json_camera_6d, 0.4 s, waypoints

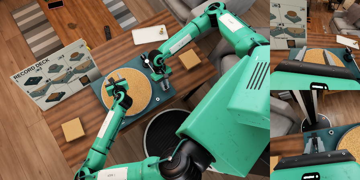R 177 -17 1186, 32 72 62, -84 51 -16, 18. L -123 -70 1116, -32 -58 75, 92 -36 12, 60. Base. Camera 1247, 0 -29 -96
{"right": {"position": [0.177, -0.017, 1.186], "rotation": [0.436, 0.472, -0.766, -0.843, 0.513, -0.164], "gripper": 0.018}, "left": {"position": [-0.123, -0.070, 1.116], "rotation": [-0.204, -0.729, -0.654, 0.925, -0.362, 0.115], "gripper": 0.060}, "base": [0.000, 0.000, 0.000]}

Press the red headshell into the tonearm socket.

{"right": {"position": [0.172, -0.025, 1.188], "rotation": [0.429, 0.478, -0.767, -0.849, 0.503, -0.161], "gripper": 0.000}, "left": {"position": [-0.123, -0.070, 1.116], "rotation": [-0.210, -0.734, -0.646, 0.924, -0.365, 0.115], "gripper": 0.060}, "base": [0.000, 0.000, 0.000]}
